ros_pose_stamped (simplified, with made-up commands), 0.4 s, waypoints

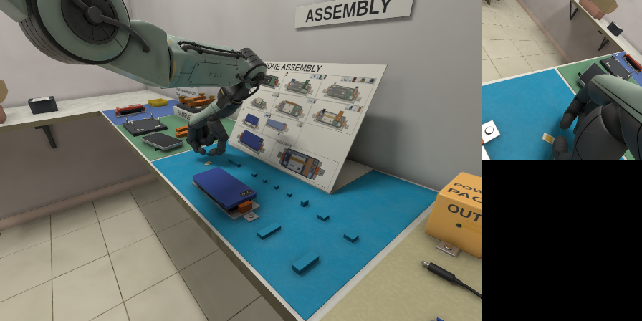R 494 371 22, 0 0 -100, -66 75 0, 4, tips 22 39 129, 24 73 131, 8 52 89, -13 48 79. Camera 374 -263 301, 29 86 -43, 94 -34 -4
pose: {position: {x: 0.4939, y: 0.3713, z: 0.0223}, orientation: {x: 0.355, y: -0.935, z: 0.002, w: 0.001}}
gripper: {position: 0.0043}
thumb: {thumb_x: 0.0225, thumb_y: 0.0393, thumb_z: 0.1289}
index: {index_x: 0.0241, index_y: 0.0730, index_z: 0.1307}
middle: {middle_x: 0.0079, middle_y: 0.0523, middle_z: 0.0888}
ring: {ring_x: -0.0133, ring_y: 0.0480, ring_z: 0.0795}

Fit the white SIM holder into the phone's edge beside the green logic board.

pose: {position: {x: 0.4940, y: 0.3711, z: 0.0152}, orientation: {x: 0.351, y: -0.937, z: 0.001, w: 0.001}}
thumb: {thumb_x: 0.0224, thumb_y: 0.0394, thumb_z: 0.1291}
index: {index_x: 0.0241, index_y: 0.0735, index_z: 0.1309}
middle: {middle_x: 0.0078, middle_y: 0.0525, middle_z: 0.0891}
ring: {ring_x: -0.0134, ring_y: 0.0485, ring_z: 0.0793}
